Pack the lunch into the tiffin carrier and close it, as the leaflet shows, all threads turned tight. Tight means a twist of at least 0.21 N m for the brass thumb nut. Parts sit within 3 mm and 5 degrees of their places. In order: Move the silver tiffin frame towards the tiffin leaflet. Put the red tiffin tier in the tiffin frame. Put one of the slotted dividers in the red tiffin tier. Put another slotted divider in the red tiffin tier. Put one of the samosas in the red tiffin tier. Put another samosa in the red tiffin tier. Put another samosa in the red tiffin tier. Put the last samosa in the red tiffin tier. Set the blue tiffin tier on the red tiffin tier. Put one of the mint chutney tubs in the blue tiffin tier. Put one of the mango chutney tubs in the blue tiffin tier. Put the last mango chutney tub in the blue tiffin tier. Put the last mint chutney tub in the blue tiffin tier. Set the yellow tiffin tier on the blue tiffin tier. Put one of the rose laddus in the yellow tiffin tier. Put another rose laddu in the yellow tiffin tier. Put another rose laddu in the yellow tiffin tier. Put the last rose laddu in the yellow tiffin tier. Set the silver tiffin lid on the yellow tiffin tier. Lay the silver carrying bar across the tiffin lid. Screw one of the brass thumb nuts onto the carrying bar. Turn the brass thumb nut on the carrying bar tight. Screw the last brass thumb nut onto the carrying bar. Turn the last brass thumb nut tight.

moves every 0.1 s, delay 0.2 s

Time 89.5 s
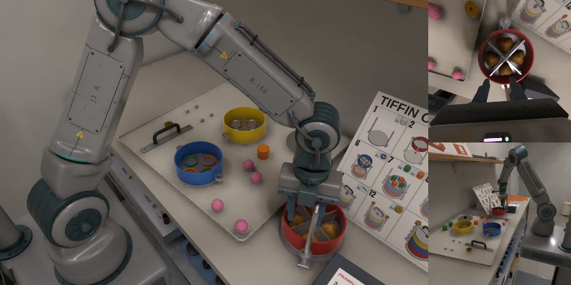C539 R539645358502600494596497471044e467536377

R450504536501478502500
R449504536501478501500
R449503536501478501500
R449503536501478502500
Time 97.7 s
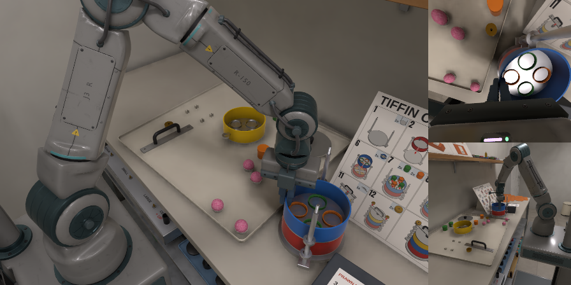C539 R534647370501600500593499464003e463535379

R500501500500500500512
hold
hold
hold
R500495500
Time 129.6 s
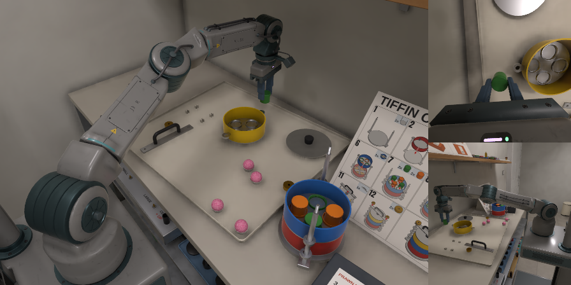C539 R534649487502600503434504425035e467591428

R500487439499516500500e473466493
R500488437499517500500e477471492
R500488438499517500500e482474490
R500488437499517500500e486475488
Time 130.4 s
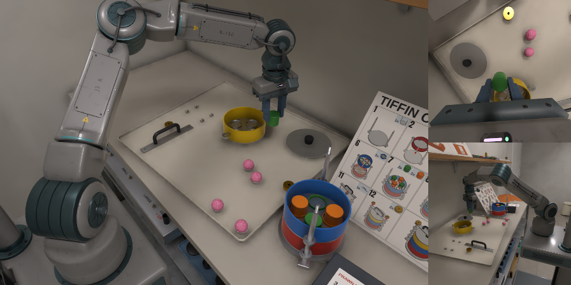C539 R534637436503600502407503464035e448563421

R500488438499517500500
R500488438499517500500
R501488438499516500500e506489488
R505488439500516500500e512492488
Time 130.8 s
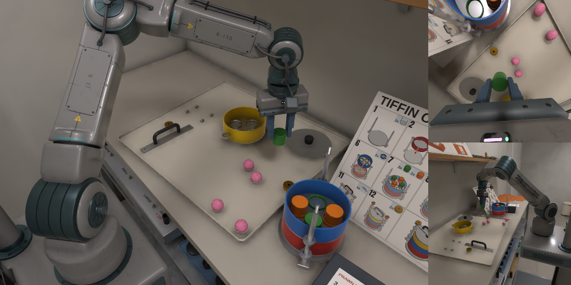C539 R535632409503600501401503489035e447555415

R511489440500515500500e520495487
R525492448499511500500
R538495460499507500500
R537505474
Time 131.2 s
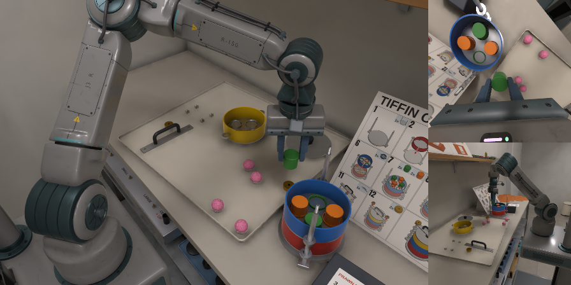C539 R539627383504600501401504511035e453551409

R527514485
R514515495
R505511500
R500506500
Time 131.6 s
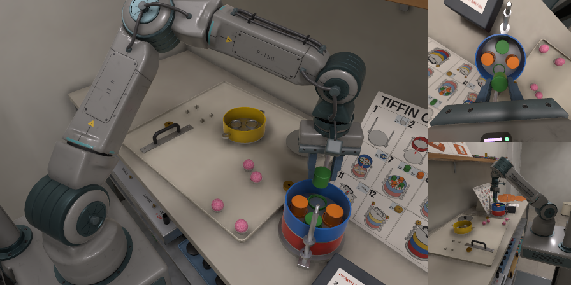C539 R552631372503600500401503515035e469555404

hold
hold
R500500501
hold
R500500500
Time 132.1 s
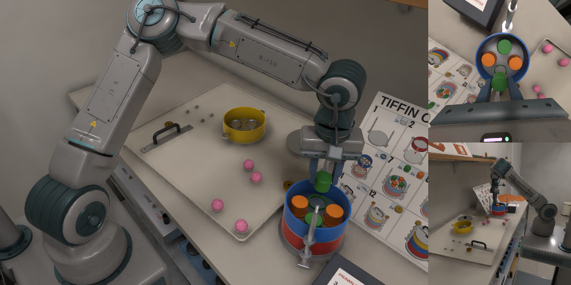C539 R553633373504600500401503515035e471556404

R500502500
R500508500
R500516500e503508506
R500521500
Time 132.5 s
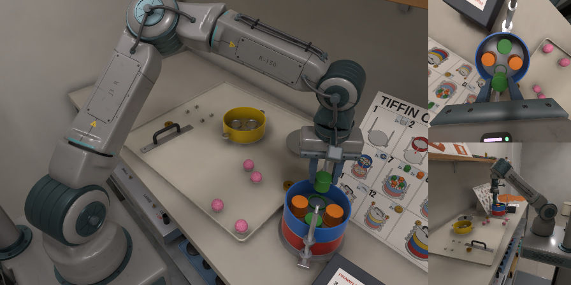C539 R553634373504600500401504515035e471556404

R500522500
R500519500
R499515500
R500511500
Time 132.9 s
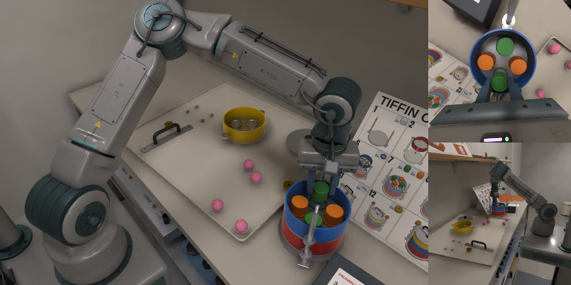C539 R553642373503600500401503515035e473559406

R500508500
hold
hold
R500499500500500499507
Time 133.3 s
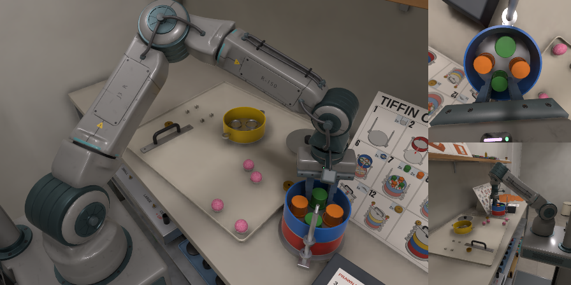C539 R553647373503600500401503515035e474561407

hold
hold
R500494500
R500485500
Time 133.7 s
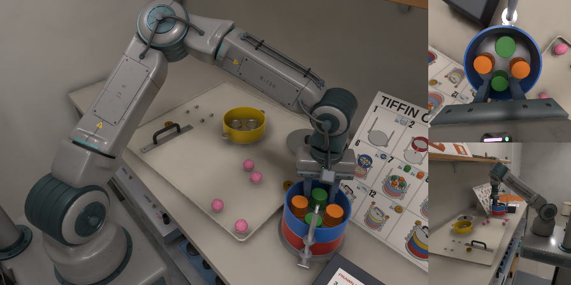C539 R553647373504600500401504515042e474561407

R499469501500499500500
R496456503500497500500e486485495
R484458513499486501500
R469470527499474501485
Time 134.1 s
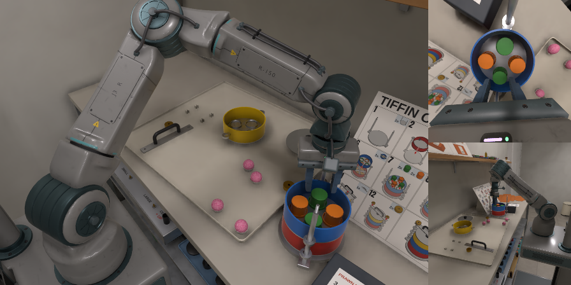C539 R553637373505600500401504514042e472558406

R459488537499465501500
R456505541499461501500e454480499
R458514544499460501500
R460515546499461501500
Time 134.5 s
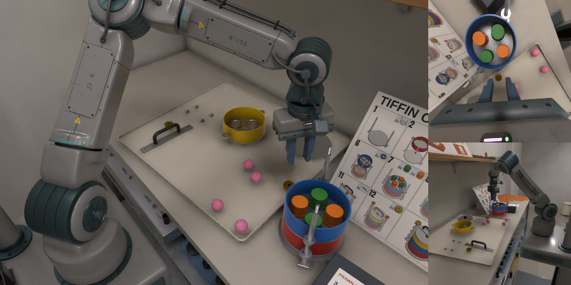C539 R539627385504600500404504473027e456548404

R463514548499461501500
R467514550499460501500e477494498
R471515554499460501500e483499502
R473515556499461501500e488502505
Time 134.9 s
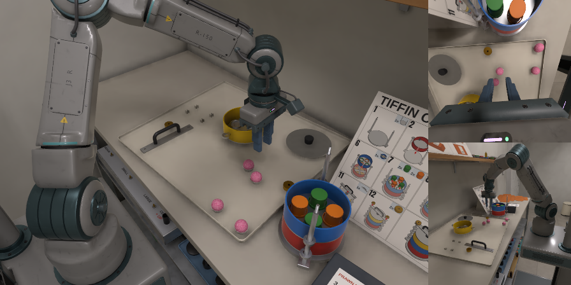C539 R522634406503600500436502424027e440542402

R478514558500461501500e494506508
R481513560500461501500e499509512
R486513562500462501500e503514516
R489513563500463501500e506518519
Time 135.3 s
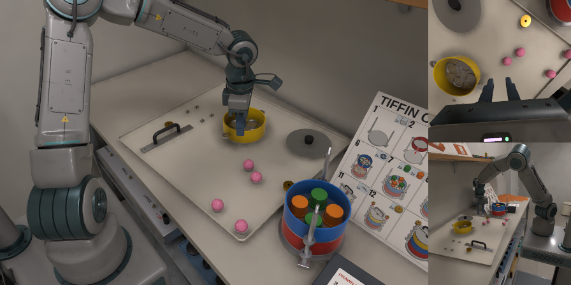C539 R510640430502600500490500401027e434543404

R492513562500465501500e509521521
R494512561501466501500e511523522
R496510552501471500500
R497508541501478500500
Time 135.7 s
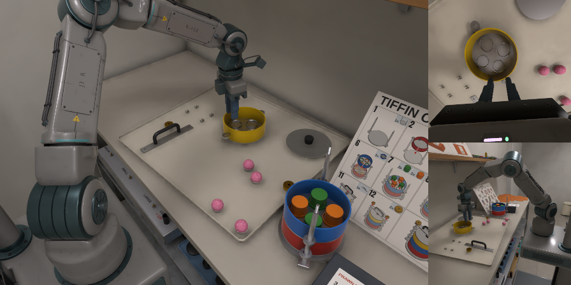C539 R505646457500600500543499410027e436550412

R498505527501485500500
R500503515501491500500
R500501506
R500500502
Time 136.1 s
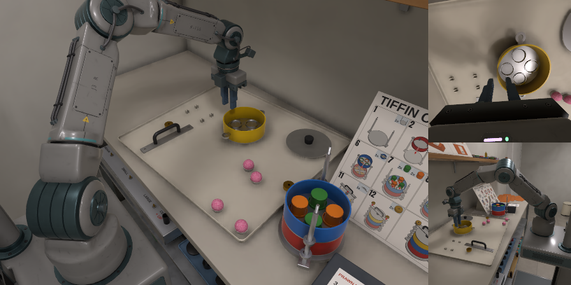C539 R503649473500600500569500427027e440558419

R500500500500500500500
hold
hold
R500506499
R500514500
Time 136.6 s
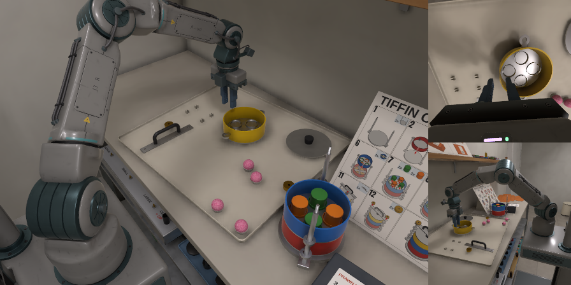C539 R503649474500600501570500429027e441559420

R501521500
R501524500
R501520499
R500513499
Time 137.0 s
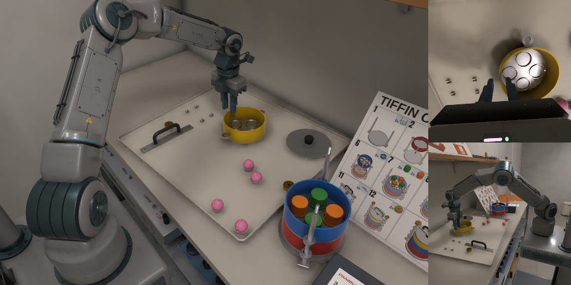C539 R503656474500600501570500429027e441561421

R500506500
hold
hold
R500500499500500500474
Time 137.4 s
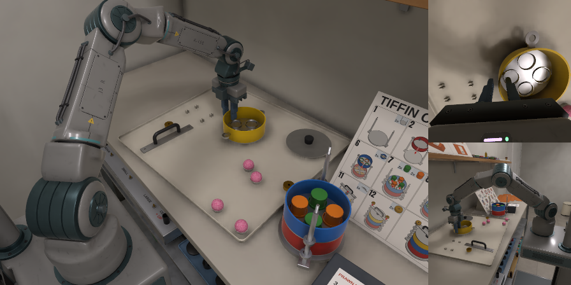C539 R504661474500600501570500429027e443563423

hold
R500500500
hold
hold
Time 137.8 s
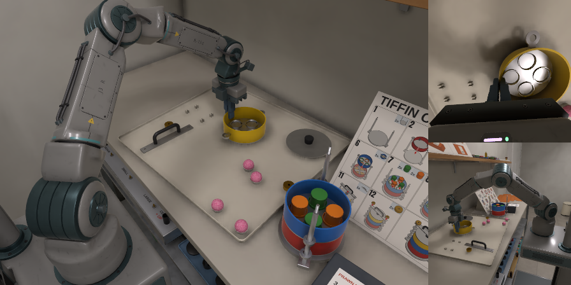C539 R504661474500600501570500429003e443563423

hold
R500496494500499500500
R501492485500498500500
R504484471500497500500
R506478460499495500500e496474480
R506474451499494500500e496470474
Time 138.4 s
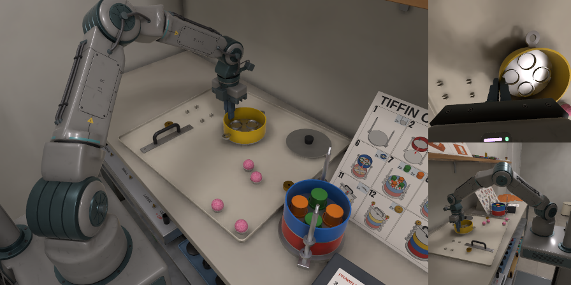C539 R504659471500600501571501430003e442561421

R505472447499494500500e497467468
R507471445500493500500e498468464
R507471444500493500500
R506471445499493500500
